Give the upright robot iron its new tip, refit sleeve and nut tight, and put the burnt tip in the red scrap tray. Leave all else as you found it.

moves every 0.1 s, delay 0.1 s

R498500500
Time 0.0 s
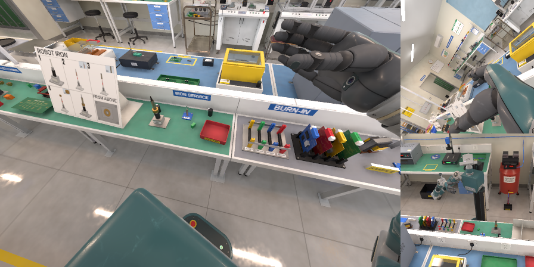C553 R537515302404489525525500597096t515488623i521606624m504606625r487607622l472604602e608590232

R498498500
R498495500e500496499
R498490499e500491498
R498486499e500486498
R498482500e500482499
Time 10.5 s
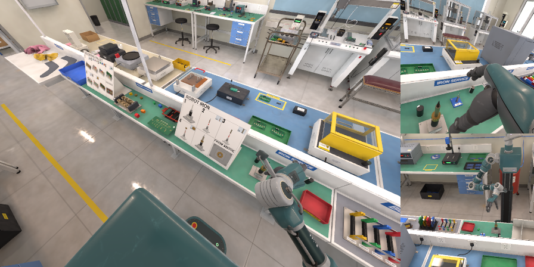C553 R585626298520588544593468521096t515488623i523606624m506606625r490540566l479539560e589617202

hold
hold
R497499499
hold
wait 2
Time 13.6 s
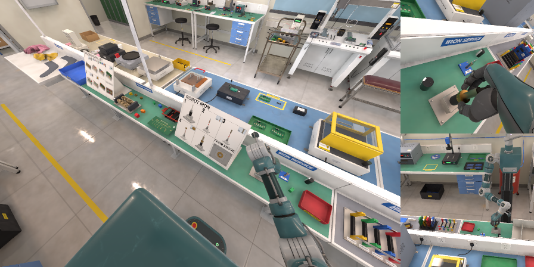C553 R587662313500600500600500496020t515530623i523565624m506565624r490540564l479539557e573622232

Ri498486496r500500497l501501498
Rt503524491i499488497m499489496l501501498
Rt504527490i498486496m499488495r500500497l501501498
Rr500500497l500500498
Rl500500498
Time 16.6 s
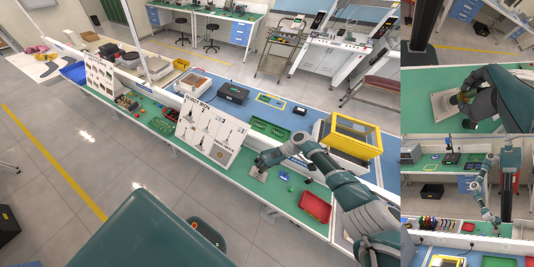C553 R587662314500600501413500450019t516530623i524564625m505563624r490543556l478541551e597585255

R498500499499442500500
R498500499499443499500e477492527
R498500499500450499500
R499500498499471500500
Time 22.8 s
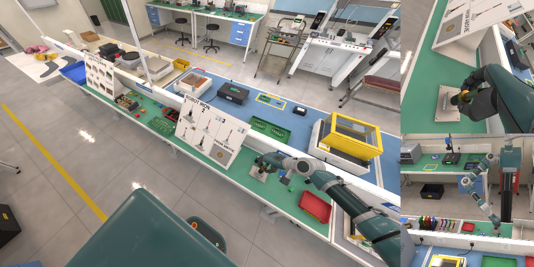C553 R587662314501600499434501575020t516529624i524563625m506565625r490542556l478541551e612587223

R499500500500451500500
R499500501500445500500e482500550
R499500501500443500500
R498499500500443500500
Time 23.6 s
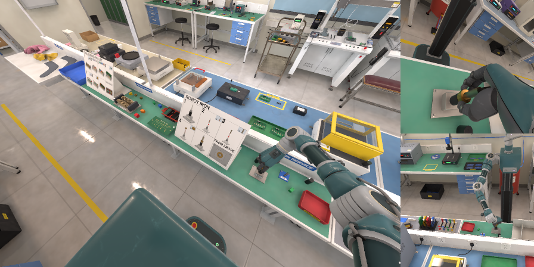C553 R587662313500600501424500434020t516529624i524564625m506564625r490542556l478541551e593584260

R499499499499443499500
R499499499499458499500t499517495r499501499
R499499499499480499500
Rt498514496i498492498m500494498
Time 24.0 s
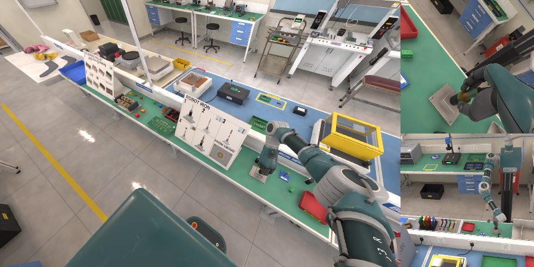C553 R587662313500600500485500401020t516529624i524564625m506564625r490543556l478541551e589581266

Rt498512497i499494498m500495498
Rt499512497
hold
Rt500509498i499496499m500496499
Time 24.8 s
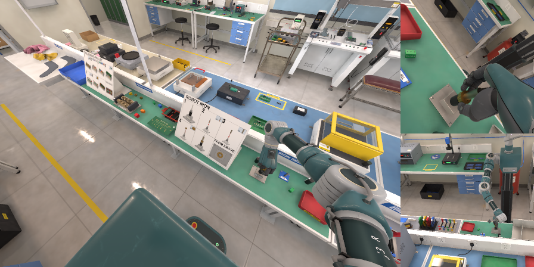C553 R587662313500600500459500409024t514526624i524565625m506566625r490543556l478541551e589582265

R499500499500554500500t500498500i500503500m500503500
R499499499500556500500t500497500i500504500m500504500e524507471
R498499499501556500500r500500501l500500501
R498499499501556500500i500502500r500498504l500499503
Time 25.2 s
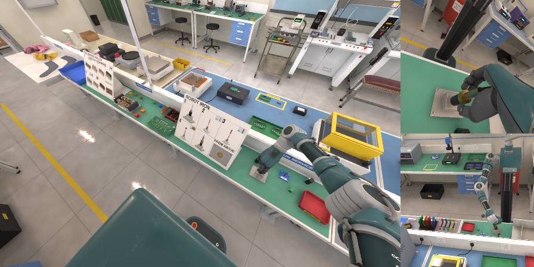C553 R587662313500600500405500468031t514524624i524569625m506570625r490543556l478541551e599585253

R498499499500557500500i500501500r501497505l501497504e527506449
R498499500500557500500r500498506l501498505
R498499500501556500500i499501500l501500503
R498499500501554500500t501500500l500500502e518497453
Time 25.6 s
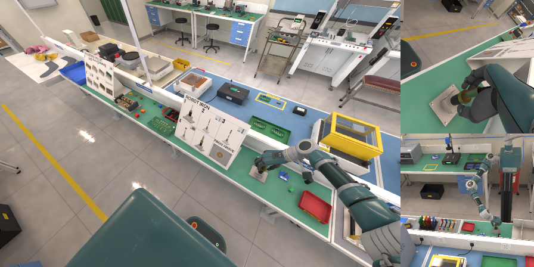C553 R587663313501600499408501539032t514523624i524570625m506570625r490540562l479539556e609588232

R498498500501547500500r500500502l500500502
R497499500501540500500r500500502
R497500499501536500500r500500502l501500502
R497499499501534500500r500500502l501500502e499508480
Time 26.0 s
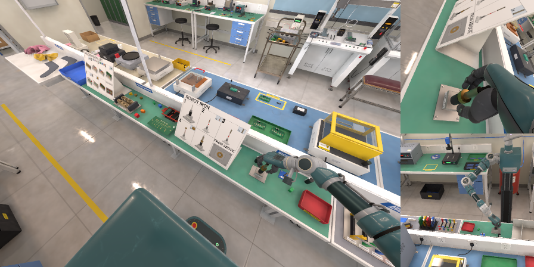C553 R587662314500600499449501586032t515523624i523570625m506570625r490540564l478539558e614584220

R497499500501534500500e491524478
R496500500500534500500l500500501e483535479
R497499501500538500500e472547481
R499499500500546500500e463552487
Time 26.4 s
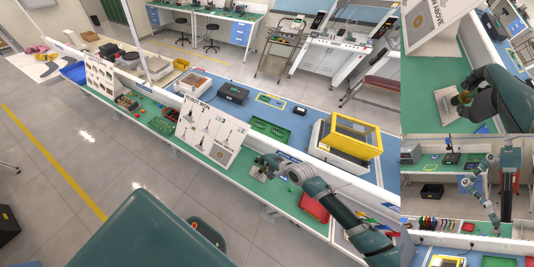C553 R586662314499600500498500600032t515523624i523570625m506570625r490540566l479539560e607598212

R500500499500552499500
R500499500500555499500
R499500500499557499500
R499500500499557500500e458528533
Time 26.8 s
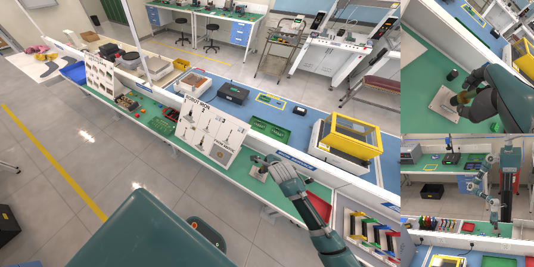C553 R587662314499600501576500564032t515523624i523570625m506570625r490540566l479539560e590616215

R498500500499557500500
R498500499498557500500e458515545
R497501498498546500500e471505540
R497500499498524499500
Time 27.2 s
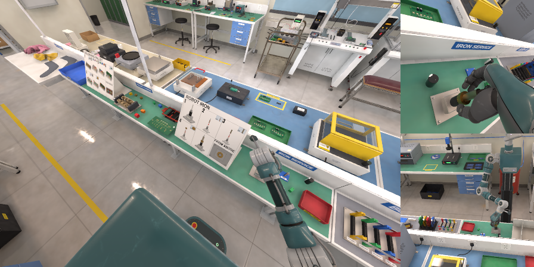C553 R587662313499600501600501503032t515523624i523570625m506570625r490540566l479539560e575622230

hold
R498500498499501500500
hold
hold
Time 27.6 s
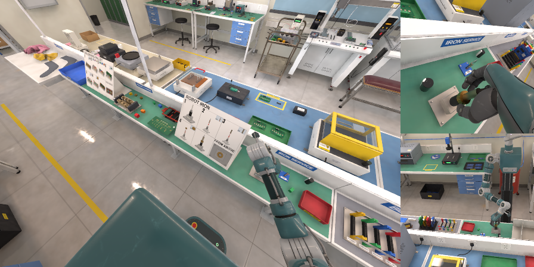C553 R587662313500600500600500496032t515523624i523570625m506570625r490540566l479539560e574622232

hold
Rt500502500i500499500m500498500
Rt500505500i500496500m500495500
hold
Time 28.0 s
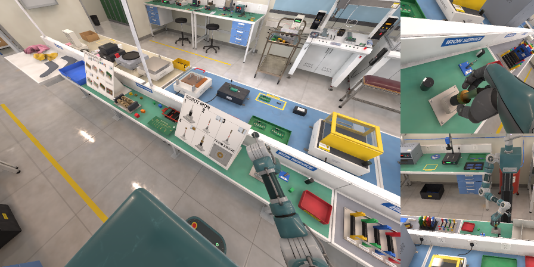C553 R587662313500600500600500496026t515526624i523568625m506567625r490540566l479539560e574622232

Rt500505500i500496500m500495500
Rt500499500i500496500m500496500
Rt500499500i500496500m501500500
Rt500507498i500498499m500497498l500500499
Rt501514496i499496498m500494497r500500497l501500497
R498499500500498500500
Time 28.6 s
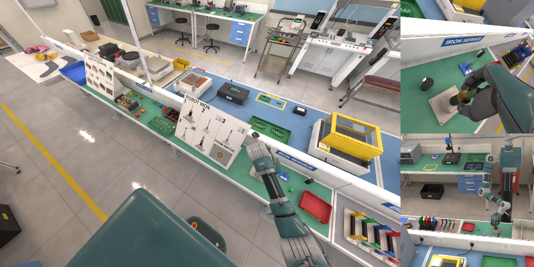C553 R587662313500600500600500496022t515528624i523565625m506564625r490540565l479539559e574622232

R499499500500479500500t501512497i499495499r500500497
R500499500500457500500r500500497l501501497e533491467
R500499499501446500500t501512497i500494499m500494498
R499499500501444500500t500514496m500493497r500500497
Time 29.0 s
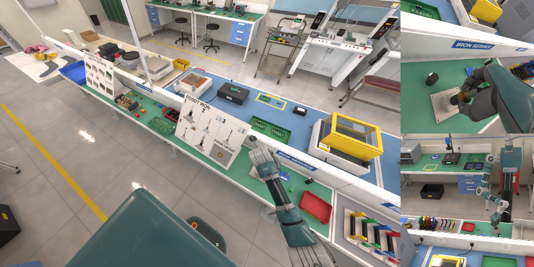C553 R587663313500600499589501546021t516529624i523564625m506564625r490540561l479540555e585619221

R498500500501443500500t500516496i499493498r500501497l500500498e543472467
R498500500501443500500t500517495l500500498
R498500500501445500500t500517495m500492497r500501497l500500498
R497500500501447501500i499492497l500501498e537456497
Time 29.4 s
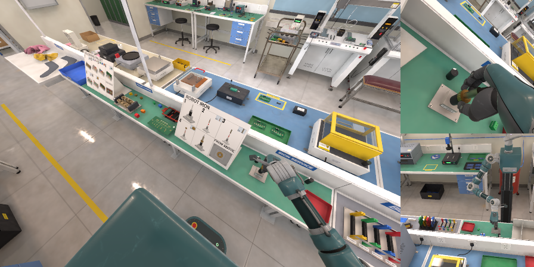C553 R587662314501600499526501597020t516529624i523564625m506564625r490541558l479540553e601606211

R497500500501453501500e537449510
R498500499500461501500i499493498r500501499e529453517
R499499499500465501500
R499500499500466501500
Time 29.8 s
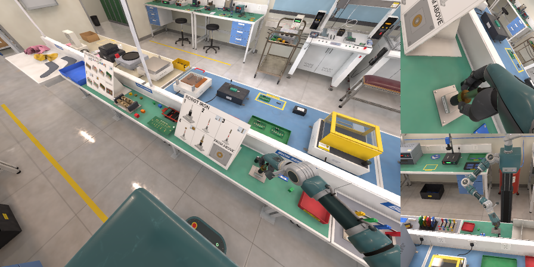C553 R587662314500600499465501594020t515529624i523564625m506564625r490542557l479541551e613588216

R499500499500465500500r499501499l500501500
R498499500500464500500
R498499500500462501500
R498500500501454501500
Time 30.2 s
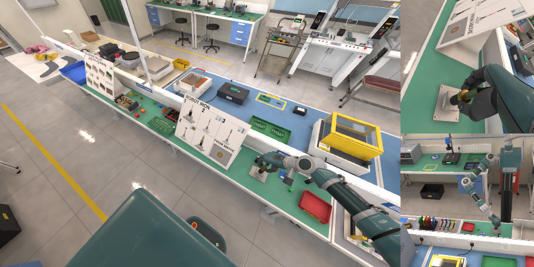C553 R587662314500600499423501564020t515529624i523564625m506564625r490543556l478542551e611588225

R498500500501447500500
R498499500500444500500e480496554
R498499500500443500500
R498499499500443499500
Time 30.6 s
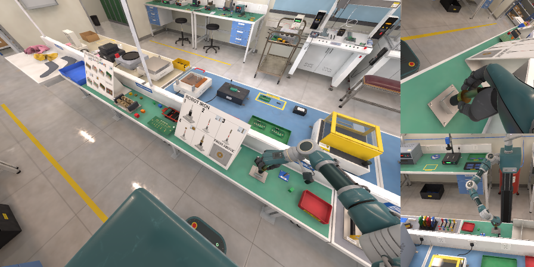C553 R587662314499600500401499489020t516529624i523564625m506564625r490543556l478542551e603587245

R498499499500443499500e470487552
R499500499500443499500
R499499499500443499500
R499499499500443498500
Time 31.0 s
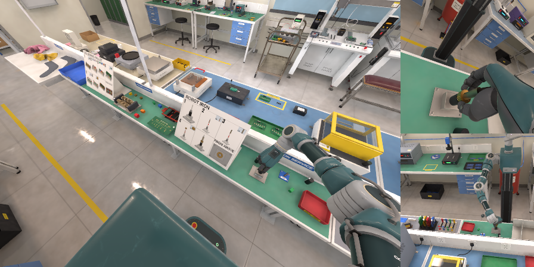C553 R587662313499600501433500426020t516529624i523564625m506564625r490543556l478542551e592583262

R499499499499450498500e485491519
R499499499499470499500
hold
hold
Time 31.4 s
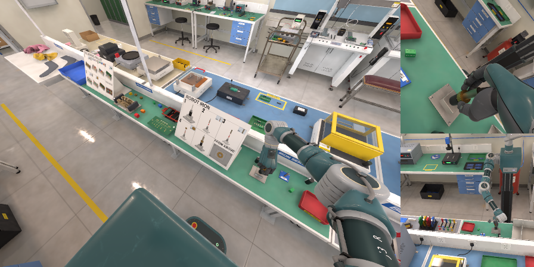C553 R587662313499600500485500401020t516529624i523564625m506564625r490543556l478542551e589580266

R499500499500501499500t499515496m500493498
R499500499500506499500t499507498i500497499m500497499
R499499499500524499500t500499500i500501500m500500499
R499500499500544500500m500501500
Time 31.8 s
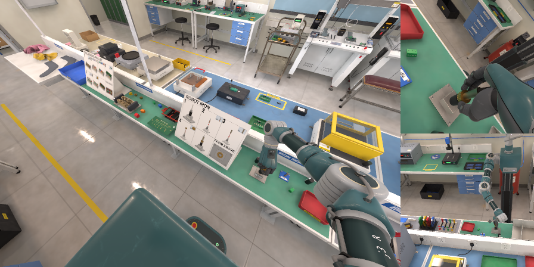C553 R587662313500600500477500403021t515528624i524564625m506564625r490543556l478542551e590581265

R499500499500554500500t501499500i500502500m500501500
R499500499500556500500t501498500i500502500m500502500e522507472
R498499499501556500500t501497500i500504500m500503500
R498499499501557500500i500502500
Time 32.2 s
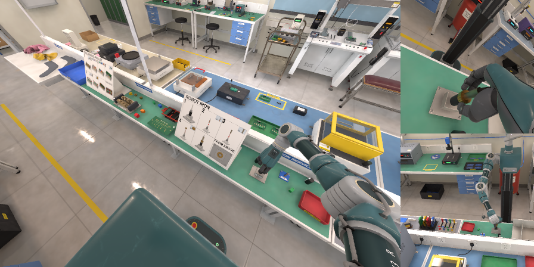C553 R587662313500600499415500447026t516526624i524567625m506567625r490543556l478542551e598585253

R498499499500557500500m500502500r500499501l500499501e528506450
R498499500500556500500t500499500i500501500m500502500r501497503l500500503
R498499500501556500500r500498506l501498505
R497499500501555500500t499499500l500499503e518498451
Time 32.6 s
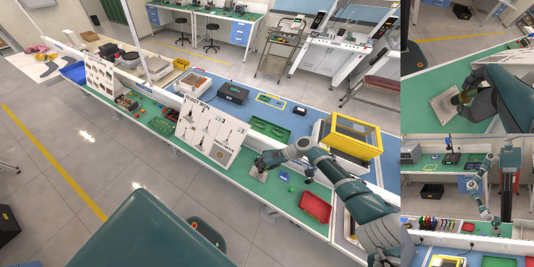C553 R587662313501600499407501537031t516524624i524570625m506570625r490540559l478541554e609587232

R498499499501548500500r500500503l501498504
R498499500501540500500r500500502
R497499500501536500500r500500502l501499503
R496499500501534500500r500500502e500506481
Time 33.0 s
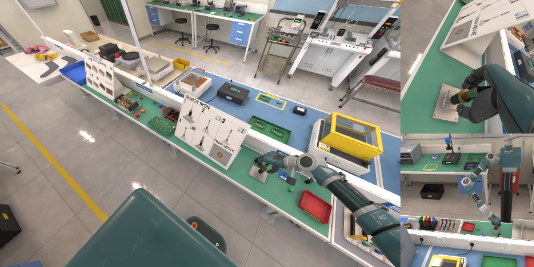C553 R587662314500600499442501582032t515523624i524570625m506570625r490540563l479539558e614584220

R496499499501534500500r500500502l500500502e492522479
R496500499500534500500r500500502e484534479
R497499500500538500500e474545481
R499499501500545500500e464551486
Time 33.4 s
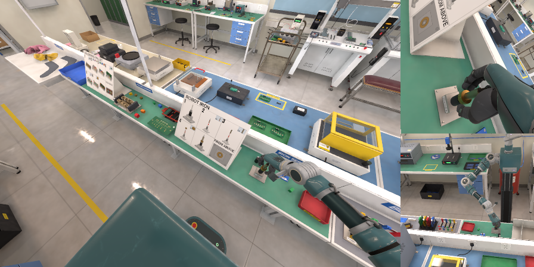C553 R586662314499600499489501599032t515523624i524570625m506570625r490540565l479539560e607598212

R500500500500551499500
R500500500500555499500
R499499500500557499500
R499500500499557499500e458529532
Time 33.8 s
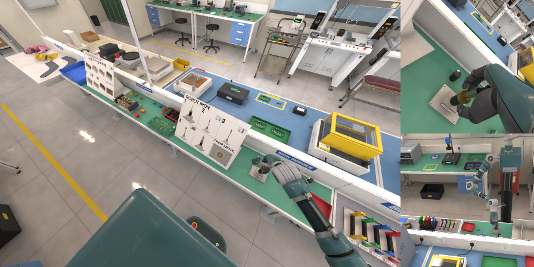C553 R587662314499600501568500573032t515523624i524570625m506570625r490540566l478539560e591615214

R498500500498557500500
R498500500498557500500
R497500499498548500500e470506540
R496500499498526499500
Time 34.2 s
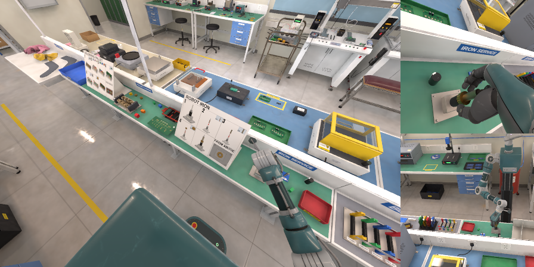C553 R587662314499600501599501510032t515523624i524570625m506570625r490540566l478539560e575622230

R498500499499508499500
R498500498
hold
Rt500504500i500497500m500496500
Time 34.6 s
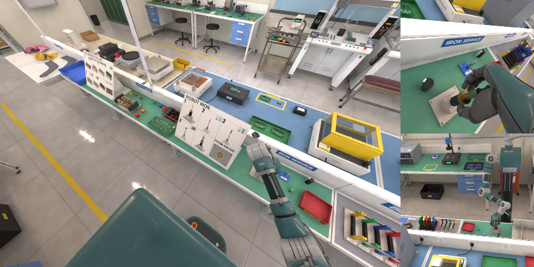C553 R587662313500600500600500496032t515523624i524570625m506570625r490540566l478539560e574622232

Ri500496500m500495500
Rt500504500
Rt500504500i500496500m500495500
Rt500504500i500496500
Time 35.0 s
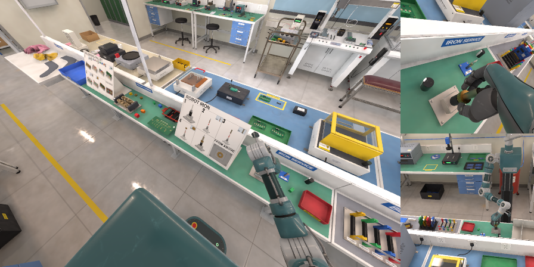C553 R587662313500600500600500496024t515527625i524565625m506565625r490540566l478539560e574622232

Rt500499500m500500499
Rt500506499i500499500m500497499l500500499
Rt501513497i499496499m500494498r500500497l501500497
Rt501514496i499496498m500493498
Rt501512497m500494498r500500497
R500500500500492500500t502513496i499493498m499492497r500500497l501501497
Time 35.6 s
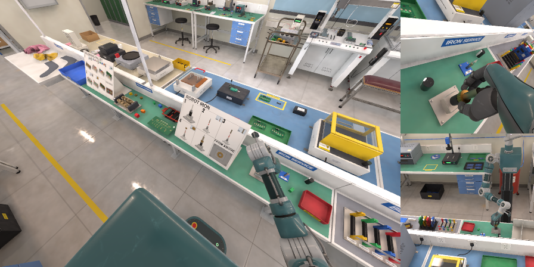C553 R587662313500600500600500498021t515529624i524565625m507565625r490540563l479539557e574622232

R500500500500471500500
R500499499500452500500t502514496r500500497e538488463
R499499499501444500500t501516496m500492498r500500497l500500498
R499500500501443500500t500518495i499492498m500492497l500500498
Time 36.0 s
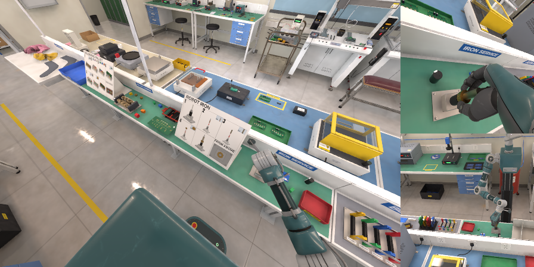C553 R587662313500600499585500553020t517529624i524564625m505563625r490540560l479540554e587618220

R498500500501443500500t499518495r500501497l500500498e542469469
R498500500501444500500l500501498
R498500500500445500500t498518495
R497500500500448501500e537454502
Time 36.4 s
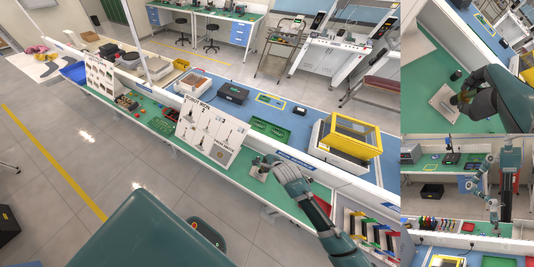C553 R587662314501600499509501600019t515529624i524564625m505564625r490541557l479541552e602604211

R497500500501456501500m501491497r500501499l500501499e535449513
R499500499501463501500e525457517
R500500499500466501500
R500500499500466501500t502518494r499502500
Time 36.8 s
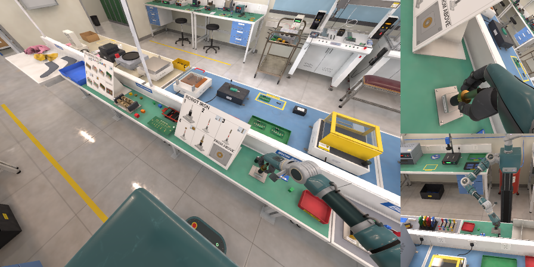C553 R587662314500600500455501589020t514529624i524563625m507564625r490542556l478542551e613587217

R499500500500465500500
R499500500500464500500
R499500500500460500500
R498500500500452501500
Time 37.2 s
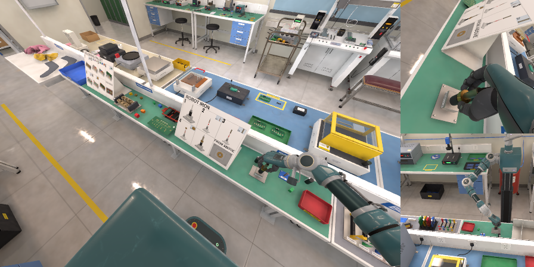C553 R587662314501600500419501559020t516529624i524564625m507564626r490543556l478542551e611588226

R498500500500447500500
R498500500500444500500e478496554
R498500499500443500500
R498500499499443499500t499517495r500500499
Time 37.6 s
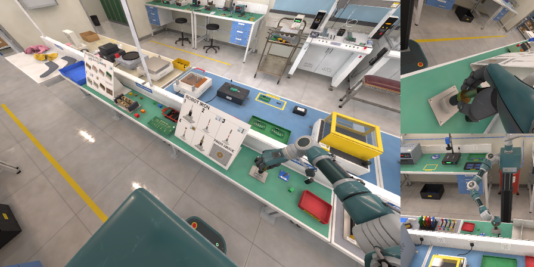C553 R587662314499600501402500483020t516529624i524564625m507564626r490543556l478542551e602587246

R498500499499443499500e469488551
R499500499499443499500
R499499499499443499500
R499499499500443499500
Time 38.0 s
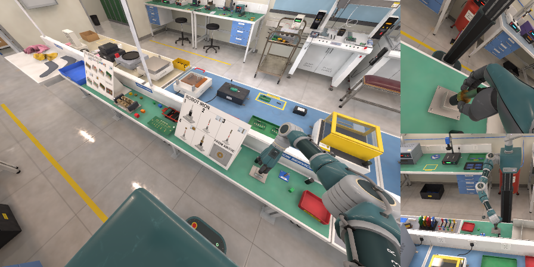C553 R587661313499600501456500410020t516529624i524564625m507564626r490543556l478542551e592583263

R499500499500455499500e488492515
R499500499499477499500
hold
hold
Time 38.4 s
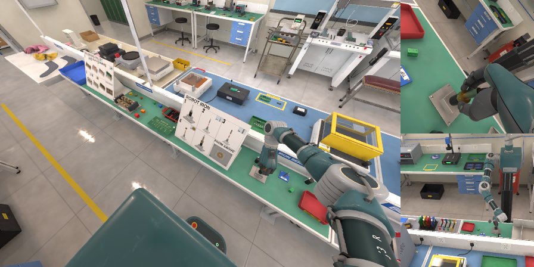C553 R587662313499600500485500401020t516529624i524564625m507564626r490543556l478542551e589581266

R499500499500501499500t499513496i499494498m500493497
R499500499500506499500t500505499i500498499m500498499
R499500499500525499500t500499500i500501500m500501500
R499500499500544500500t501499500i500502500m500501500
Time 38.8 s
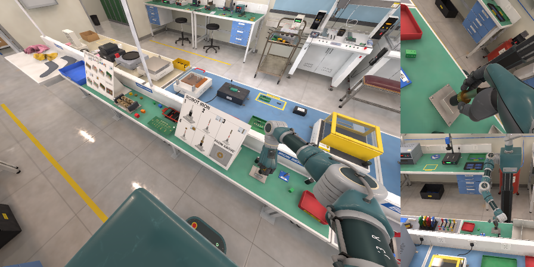C553 R587662313500600500461500408023t515527624i524565625m507566626r490543556l478542551e589582265

R498500499500554500500t501498500i500502500m500501500
R498500499500556500500t501498500i500502500m500502500e523508471
R498499499501556500500t500496500i500504500m500505500r500499501l500499501
R498499499501556500500r500499502e531506455
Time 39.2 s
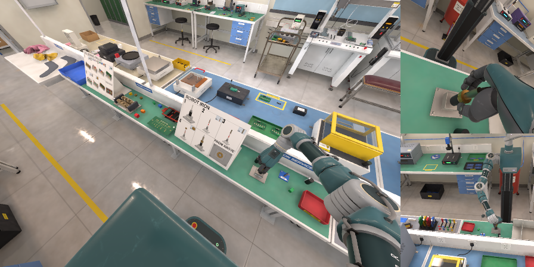C553 R587662313500600500406500466029t515524624i524568625m507569626r490542556l478541551e598585253

R498498499500556500500i499503500m500503499r500498506l500499504
R498498500500556500500m500500499r500499504l501499504
R498499500501556500500l501499506e521502448
R498499500501555500500r500498503
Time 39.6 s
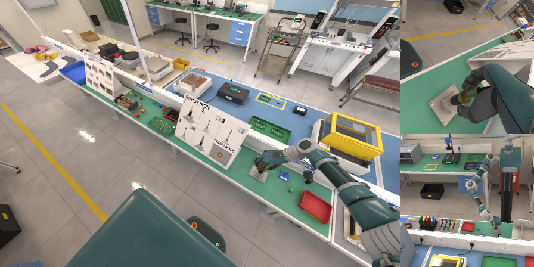C553 R587662314501600499407501538033t515523624i523570625m507571625r490541561l478540555e609587232

R497499499501548500500r500498503l500499504
R497500499501540500500r500499503l500500502
R497500500501535500500r500500502
R496500500501534500500e501505481
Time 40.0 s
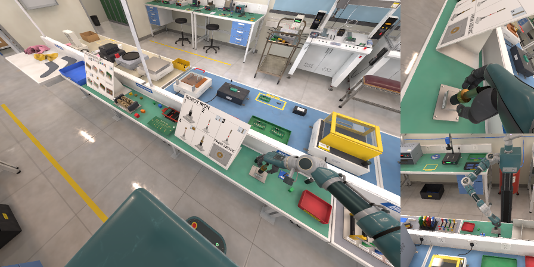C553 R587662314500600499448501585033t515523624i523570625m507571625r490539564l478539559e614585220

R496499500501534500500r500501501e493520479
R496499499500534500500r500501501e485533479
R498499500500538500500e474545481
R499499501500545500500e464551486
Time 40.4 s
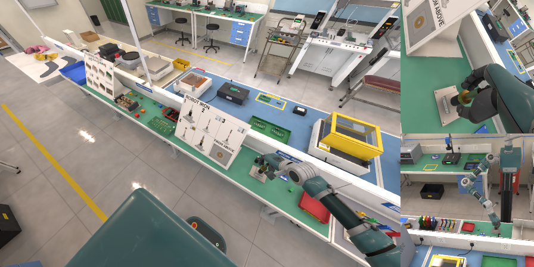C553 R586662314499600500496500600033t515523624i523570625m507571625r490540566l478539559e608597212

R500499500500551499500
R500500500500555499500
R499500500500557499500
R498500500499557499500e458529533
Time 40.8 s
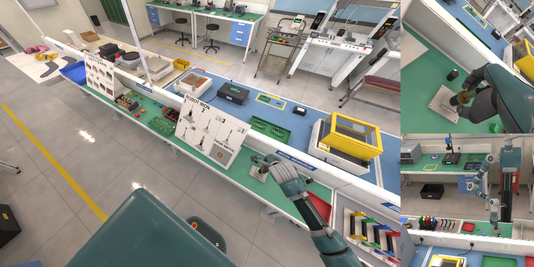C553 R587662314499600501568500573033t515523624i523570625m507571625r490540566l478539559e591615214

R498500500498557500500
R498500500498557500500
R497500499498548500500
R497499499499526499500
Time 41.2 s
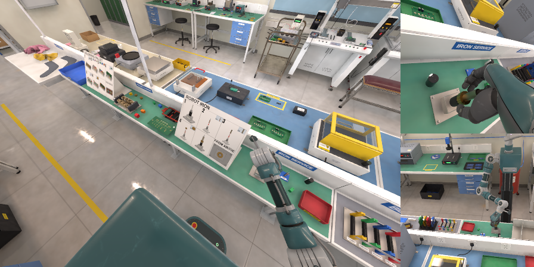C553 R587662313499600501600501499033t515523624i523570625m507571625r490540566l478539559e574623230

R498499499499508499500
hold
hold
Rt500505500i500497500m500496500
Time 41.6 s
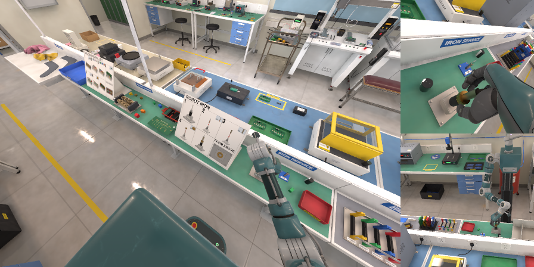C553 R587662313500600500600500496032t515523624i523570625m507570625r490540566l478539559e572623232

Ri500496500
R498500500t500505500m500496500
Rt500499500i500496500m500495500
Rt500499500i500496500
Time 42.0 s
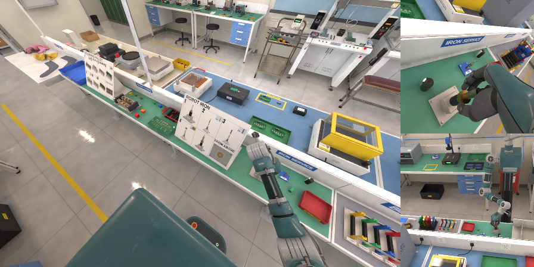C553 R587662313500600500600500496025t515526625i523565625m507565625r490540566l478539559e572623232

Ri500496500m499500500
Rt500507499i500499500m499498499
Rt501515497i499497499m499495498r500500497l501500498
Rt501515496i499496498
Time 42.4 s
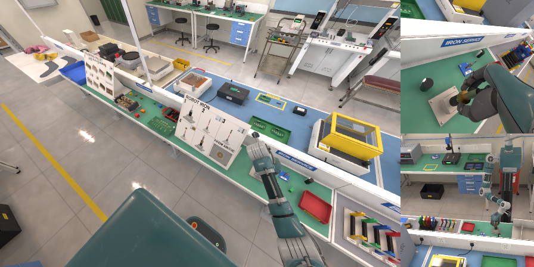C553 R587662313500600500600500496022t515527624i524565625m506565625r490540565l479539559e572623232

Rt501512497m500495498r500500497l501500497
R499499500500492500500t500512497i499493498m500493498r500500497e510498494
R500499500500470500500l501500498
R500499499500452500500r500500497l500500498
